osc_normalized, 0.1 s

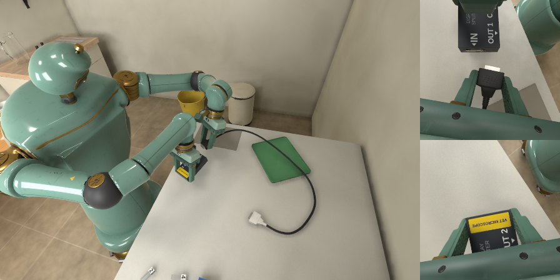R 503 65 68, -1 -24 -97, -97 24 -5, 65. L 524 210 106, -14 -32 -94, -88 47 -3, 39. Camera 837 -285 718, -36 60 -72, 89 45 -7

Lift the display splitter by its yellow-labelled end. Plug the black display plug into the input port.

[-0.080, 0.041, 0.001, 0.013, 0.003, -0.102, 0.00, 0.000, 0.003, -0.002, 0.023, -0.025, 0.012, 0.47]
